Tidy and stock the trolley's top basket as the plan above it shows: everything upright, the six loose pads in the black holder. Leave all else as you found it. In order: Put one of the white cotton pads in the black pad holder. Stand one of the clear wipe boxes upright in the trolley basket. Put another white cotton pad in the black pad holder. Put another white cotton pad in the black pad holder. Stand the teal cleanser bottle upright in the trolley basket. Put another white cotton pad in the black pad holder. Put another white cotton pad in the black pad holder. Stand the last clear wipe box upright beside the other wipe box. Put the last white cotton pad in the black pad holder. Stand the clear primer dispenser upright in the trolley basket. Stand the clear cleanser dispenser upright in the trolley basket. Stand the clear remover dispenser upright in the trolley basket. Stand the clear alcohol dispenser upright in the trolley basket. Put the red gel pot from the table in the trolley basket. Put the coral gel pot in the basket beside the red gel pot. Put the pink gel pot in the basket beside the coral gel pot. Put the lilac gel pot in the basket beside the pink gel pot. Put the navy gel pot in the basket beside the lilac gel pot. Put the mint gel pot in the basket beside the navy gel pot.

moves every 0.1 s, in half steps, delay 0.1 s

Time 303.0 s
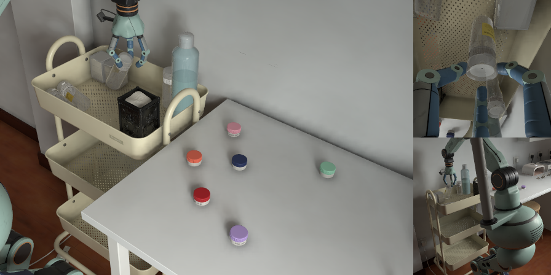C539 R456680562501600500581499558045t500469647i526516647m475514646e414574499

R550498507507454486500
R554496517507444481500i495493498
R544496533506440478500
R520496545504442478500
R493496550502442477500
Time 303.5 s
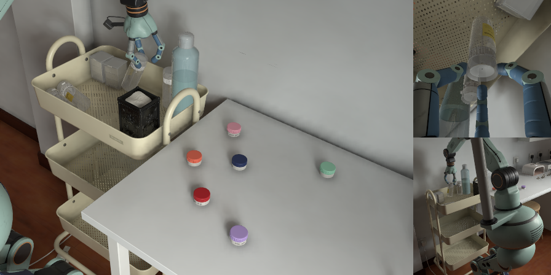C539 R468680566513599508550487586042t500469647i526517647m478513645e416575499

R469496545501444476500
R454496535499444475500
R455496523500456478500
R465498512501470485500
R481500506499484493500
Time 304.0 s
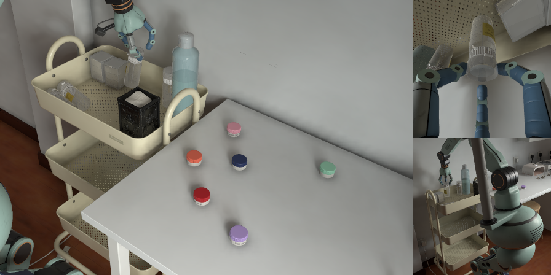C539 R461679577528594518498482598042t500469647i526517647m478513645e409573501

hold
hold
hold
hold
R497504505
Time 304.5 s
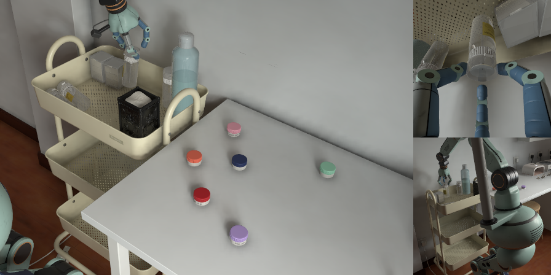C539 R458679578529593520491482598042t500469647i526517647m478513645e408572501

R497512512
R496518518
R496522518
R497520512
R500512504t500504499i496494498
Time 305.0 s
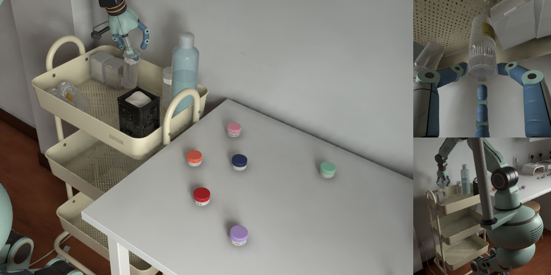C539 R458682581529594520491482598042t500469647i526517647m478513645e408575504

R500504500t500501500i499498500
Rt500499500i501501500m499501500
Rt500497500i503502500m497502500
Rt500495500i504502500m495503501
Ri504502500m496502500
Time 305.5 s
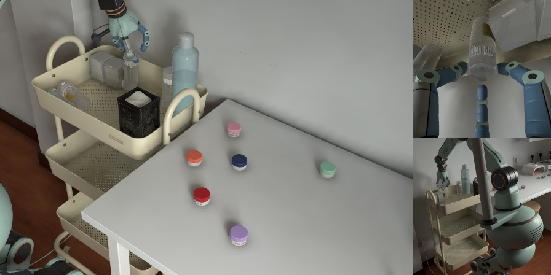C539 R457684582529594520491482598045t500467647i527518647m477513645e408576505

Rt500498500i503501500m495503501
Ri502500500m495502501
Ri501499500m496502501
hold
Rm498501500
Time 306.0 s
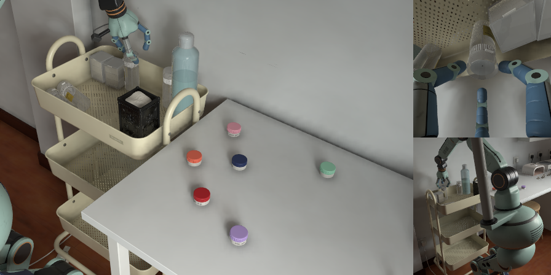C539 R457684582529594520491482598056t500464647i531519647m470517646e408576505

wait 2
R500490500
R497478501500498500500
R486466497496488498500
R469464491493474496500
R443476484487454494500
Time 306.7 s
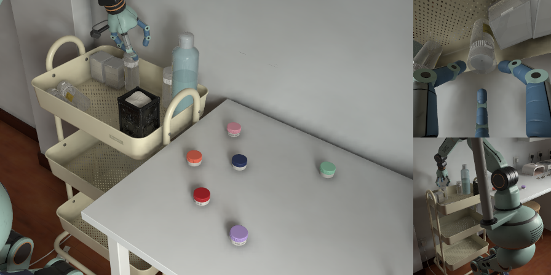C539 R456680582529594520487483598057t500464647i531519647m469518646e407573503

R421492479483436494500
R411508477481426493500
R416522477482424491500
R422542477482422491500
R429558481482420491500
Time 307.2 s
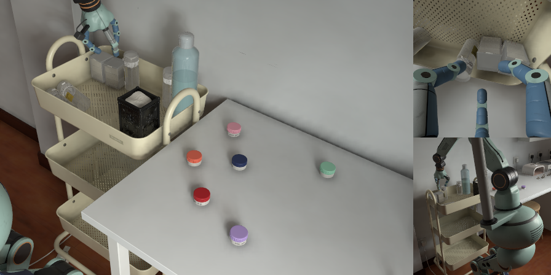C539 R436679576524595522435499576057t500464647i531519647m469518646e399566498

R449574486484422492500
R466582492487428491500
R485580499490444493500
R498564508495466497500
R506546510498484499500
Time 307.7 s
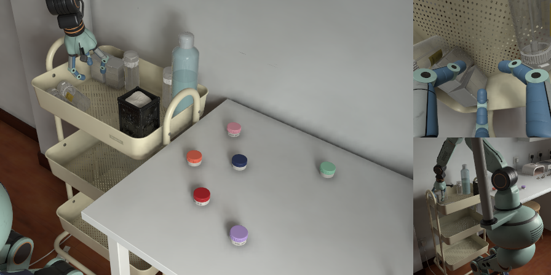C539 R424698574517596522403513518057t500464647i531519647m469518646e399572505

R507528508
R505512504
hold
hold
hold
hold
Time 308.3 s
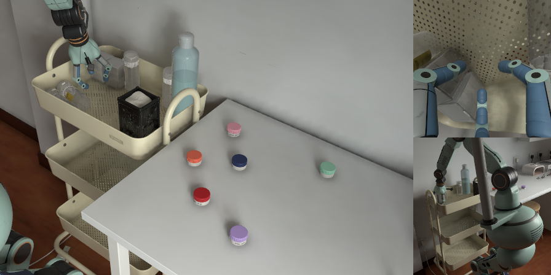C539 R425705575516596523402514511057t500464647i531519647m469518646e400577509

hold
R499498502
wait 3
R503500504
R505500507
R510500512
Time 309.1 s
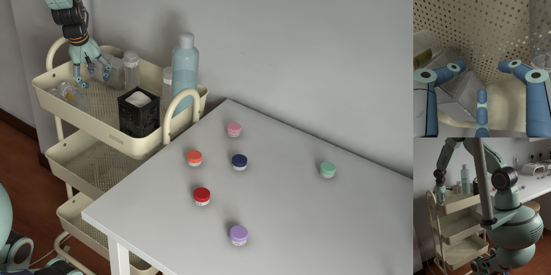C539 R425705576516596523402514512057t500464647i531519647m469518646e400577509

R512500517
R513500520
R513502520
R511500514
R506500510
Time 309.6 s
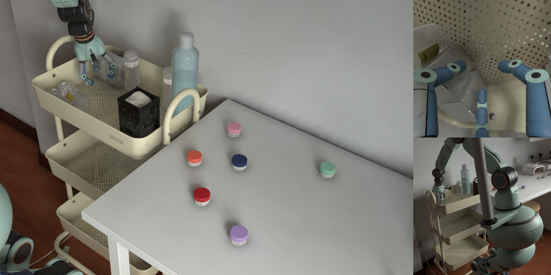C539 R428705581516596523402514512057t500464647i531519647m469518646e402579511

hold
hold
R500500500
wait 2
R495494491499500502500
R491488482496502503500t500496500i503501500m497502501
R487482471488504510500
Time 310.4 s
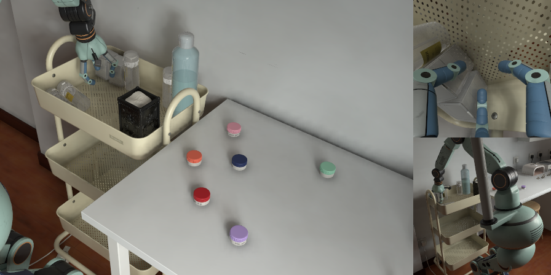C539 R429704581516596522402513512057t500464647i531519647m469518646e402580510

R484478463480506519500m497502500
R488480461473510527500
R490482462470512530500
R491484464467512531500
R491484464465512530500
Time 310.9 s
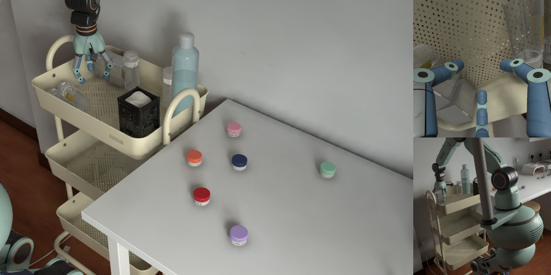C539 R425699571499600504402498518064t500460647i534520647m466520646e404578508

R491484464464512529500
R492484467466512528500
R496488471472508522500
R498494481481504515500
R498498490489504508500
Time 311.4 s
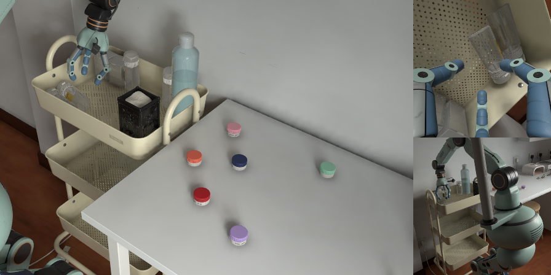C539 R422695561474593476407481531064t500460647i534520647m465520646e410586512

hold
R500500500500500500500
hold
R500502500
R497508496
R495516496500502500500
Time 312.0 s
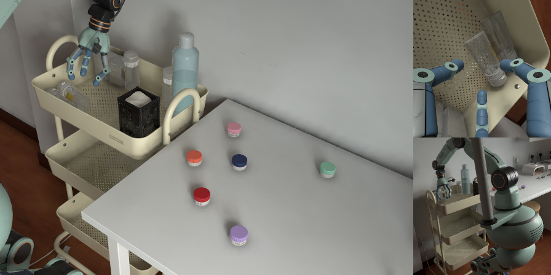C539 R421695560470591473408479533064t500460647i534520647m465520646e411587512

R491528491
R488540488500504500500
R486542487
R487536489
R492524494
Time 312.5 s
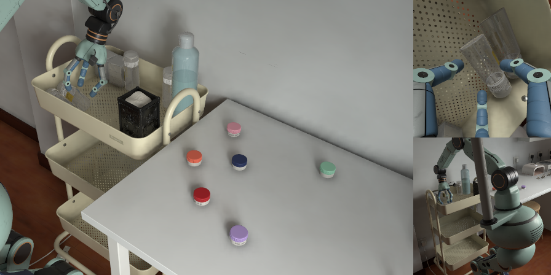C539 R418704557469591473409479535064t500460647i534520647m465520646e411590514

R495514496
hold
hold
Rt500507499i494497499m505497500
Rt500513499i489494499m510494500
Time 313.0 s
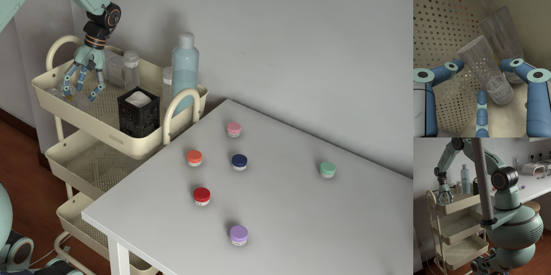C539 R418706556469591473409479535064t500460647i534520647m465520646e411591514

Rt500512500i489494500m510494500
Ri499499500
Rt500500499i496497498m502499499
R500502500t500500498i494496497m503499498
hold
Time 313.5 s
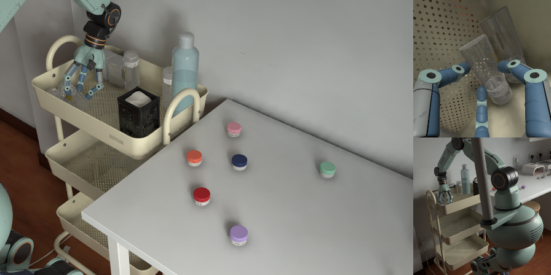C539 R418706556469591473409479535048t500470646i530517647m472515647e411591514

hold
hold
R508500497500508500500
R518500495500518500500
R531500491500530500500
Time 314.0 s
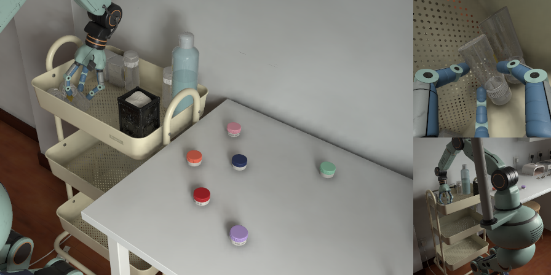C539 R419706556468591474410479539048t500469645i529517646m472515646e411591514

R542500487500540500500
R547500485501546498500
R544500488501544498500
R533500492500534500500
R523500494500522500500
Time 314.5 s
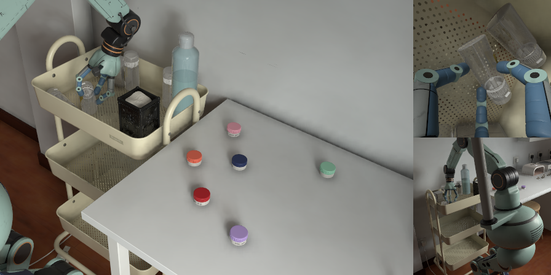C539 R429706553461591488430479569048t500469645i529516646m472515646e419589509

R511500496500512500500t500498500i497499499m500501500
Rt500494501i502501500m496504501
Rt500491501i505503500m494505501
Ri505504500m494505500
Ri504503500m496503500
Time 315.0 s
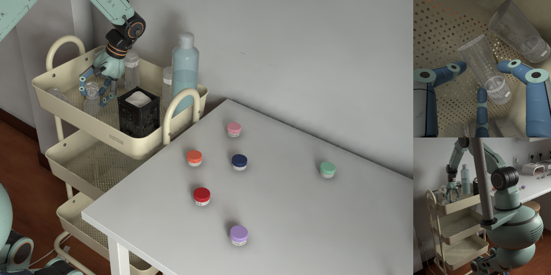C539 R431706552460591491436479574058t500463646i532518646m468518647e421588507

Rm498501500
Ri501500500
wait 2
R504492500
R509484504500498500500t500501500i499499500m501499500
R510474512504494497500i499500500m501500500
R507466521507486495500
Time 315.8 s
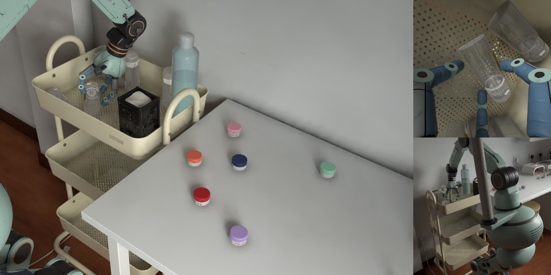C539 R432704553460591491435479573063t500460646i535520646m466520647e421588507

R494470535512474488500
R478480549517462484500
R470488557520456481500
R469490558520454481500
R474492543514464485500
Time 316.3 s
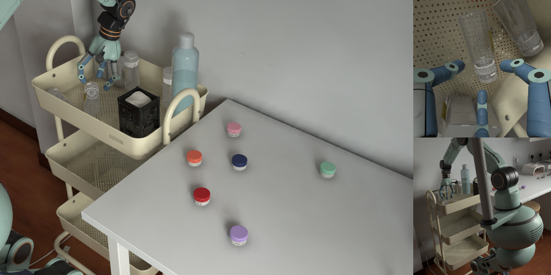C539 R430698563473596494416480551062t500461646i534520646m466520647e414583508

R485494526508478488500
R494498513
R497500505503498499500
hold
hold
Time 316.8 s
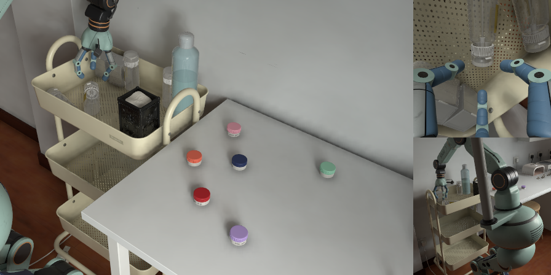C539 R426697570483598497407485532062t500461646i534520646m466520647e409582510

R498506499
R498516499500502500500
R496530498
R492540498500502500500
R492542498
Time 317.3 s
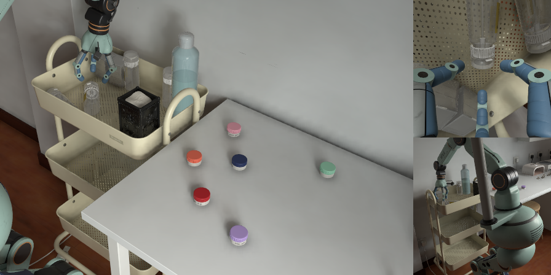C539 R426700570483598497407485533062t500461646i534520646m466520647e409584510

R494536499
R496524498
R498512499
hold
hold
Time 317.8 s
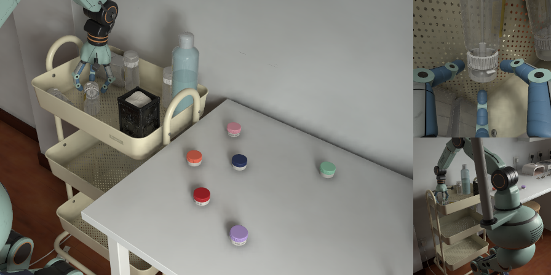C539 R424708570483598497407485534062t500461646i534520646m466520647e410588513

Rt500505500i495497500m505497500
Rt500501500i498499500m502498500
Rt500503499i496497499m504497499
Rt500505500i496498500m504497500
Rt500504500
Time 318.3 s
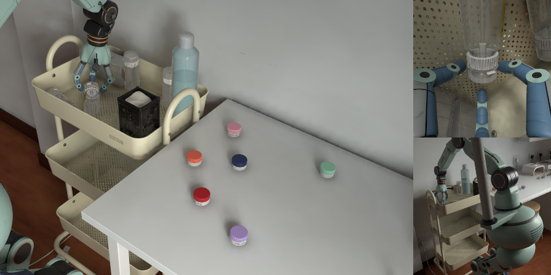C539 R424709570483598497407485534056t500464646i531518646m469518646e410588513

Rt500504501i497498501m503498501
Rt500504500i497498500m503498500
Rt500502499i497498499m503498499
hold
Rt500503499i495496499m504498499
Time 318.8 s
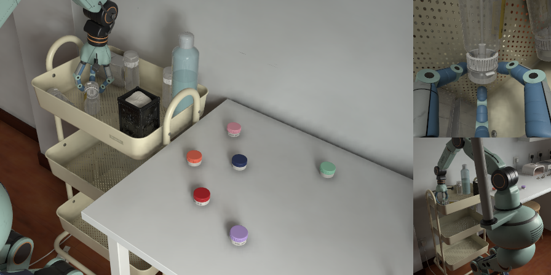C539 R424709570483598497407485534046t500469647i528517647m474515646e410588513

Ri496497499
Rt500504500
Ri497496499
hold
R500496500t500503499i499496499m499501500
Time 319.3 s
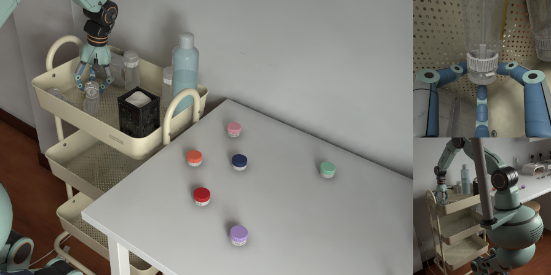C539 R424709570483598497407485534043t500469647i526517646m478513645e410588513

R500488500t500502499
R498474499
R499460497499500497500m499501500
R501450494501500494500i498497500
R501444489502500492500
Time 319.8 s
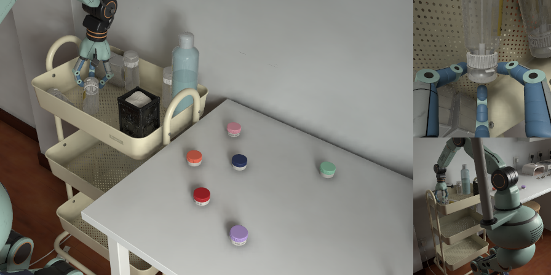C539 R424703570484599497407486534044t500469646i527516646m477513646e409584511

R501442485501500489500
R502440483502500487500t500502500
R502442483503500486500m499500501
R502442483502500487500
R502454487501500489500i498498499
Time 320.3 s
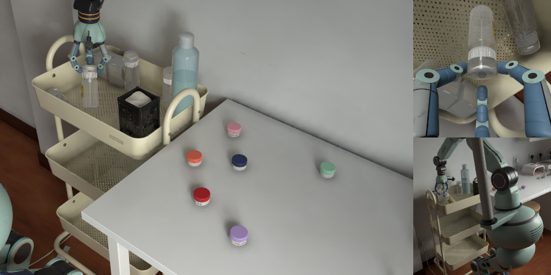C539 R425688566494600499406495533045t500468647i527516647m476514646e403571503

R500470491499500493500
R499484497500500496500
hold
hold
hold
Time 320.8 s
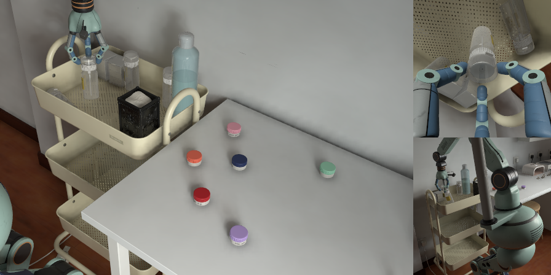C539 R425680564500600500406500534045t500468647i527517647m476514646e401566498

R510488503t500503499i497496499m502499499
R521474503t500505498i495495498m504498498
R539458508
R556448512502500501500t500505499i494494498m503498499
R571450515507498504500
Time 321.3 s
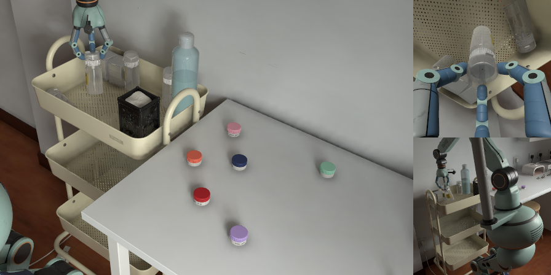C539 R430675565500600500406500533042t500469646i527517647m478513645e402565497

R579458516512496503500
R585468517516496503500
R589480519518496504500
R587502518518496504500
R579526516518494504500
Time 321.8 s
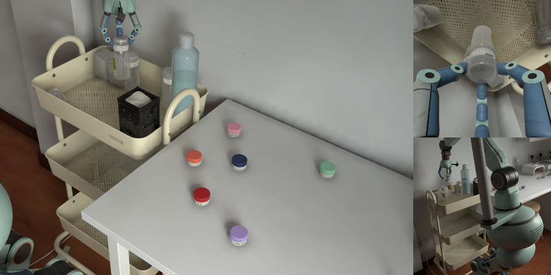C539 R451665569497599511405493530041t500469647i526516647m480511645e410568495

R561550512518494504500
R541564507517496502500
R523556502513498500500
R509540500509498500500
R503522499504500500500
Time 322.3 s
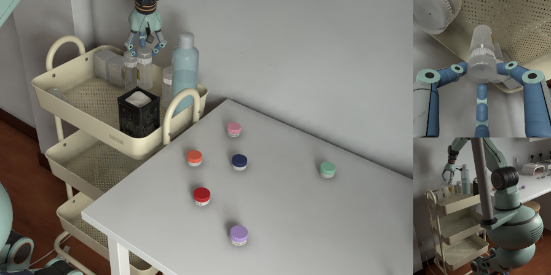C539 R466677572493596525404486524041t500469647i526516647m480511645e420576497

hold
hold
Ri496493498
R499500502
R498506508502500501500
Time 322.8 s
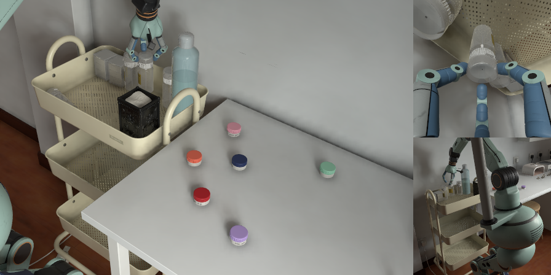C539 R466679572493596527404486524041t500469647i526516647m480511645e421577497

R497512514
R497520519502500501500
R497524519
R498520513503500499500
R498514504t500504499i497495499
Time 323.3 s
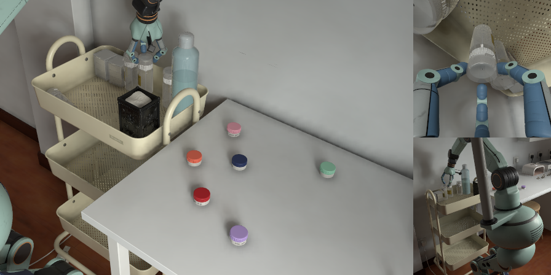C539 R465683576492596528404485524041t500469647i526516647m480511645e422580500

Rt500501500i499498500
R500502500t500499500i501501500m499501500
Rt500497500i503501500m497502500
Rt500495500i504502500m495503500
Rt500494500i505502500m491505501
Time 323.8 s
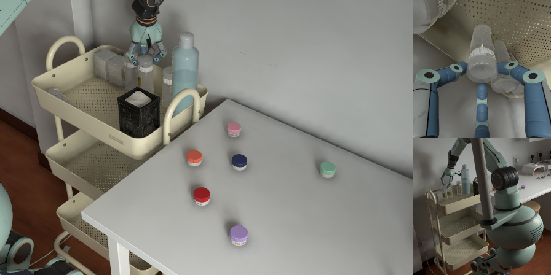C539 R465685577493595529404485524044t500467647i528517647m479512645e422581500

Rt500497500
Ri501500500m494504502
Rm496502501
Rt500501500
hold
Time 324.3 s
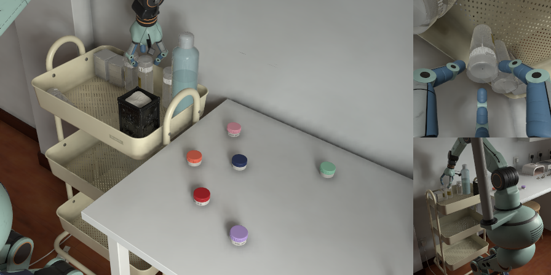C539 R465685577493595529404485524057t500463647i532518647m469518646e422581500

hold
R500488500
R498476499499500502500t500497499i503502499m497502500
R486462493495500502500
R471456486491500505500t500497500i503501500
R444466477483500507500
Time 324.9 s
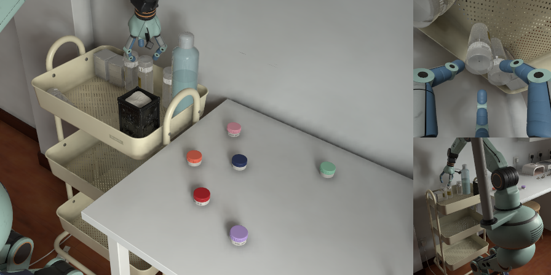C539 R463679576492596527404485524062t500461646i534520646m466519646e421579499

R422484469478500509500
R409498462474502512500
R404508460471502513500
R402518459471500513500
R402524459471500513500
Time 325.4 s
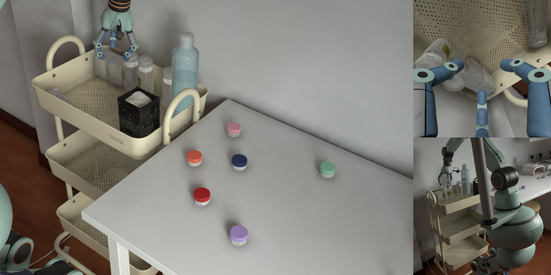C539 R440677566482598506406481529064t500460647i535520647m466520646e413572498

R408532461472500511500
R411540463472500511500
R422550469472502511500
R433560474472502511500
R453554482478500509500
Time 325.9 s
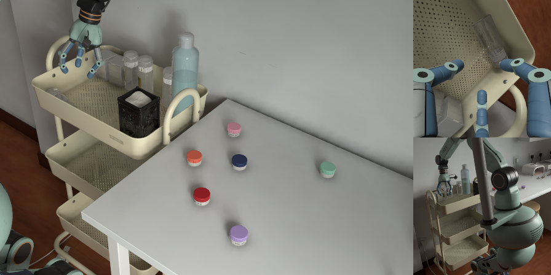C539 R417688556473595482408480535064t500460647i535520647m466520646e407574503

R474540490486500506500
R491520496
R498508499
hold
R500500500
